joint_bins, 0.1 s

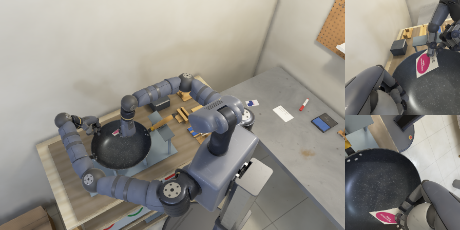R joints 89 9 -82 87 -92 84 77, 529 75 320, 65 20 -74, -76 14 -63, 0, tips 15 40 124, 17 51 125, 6 45 62, -10 43 56, -22 41 51. L joints 77 26 -62 51 105 -89 -50, 622 149 295, -25 -6 -97, -21 98 0, 0, tips 21 -44 80, 17 -48 124, 6 -44 74, -10 -40 66, -22 -39 60. Torso joints 772. Base. Camera -168 549 1478, 39 -49 -78, -77 -64 2

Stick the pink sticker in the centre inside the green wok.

123 131 127 131 124 122 131 0 128 128 128 128 128 128 128 128 128 128 128 128 128 128 128 126 127 128 129 127 130 128 0 128 128 128 128 128 128 128 128 128 128 128 128 128 128 128 128 128 128 128
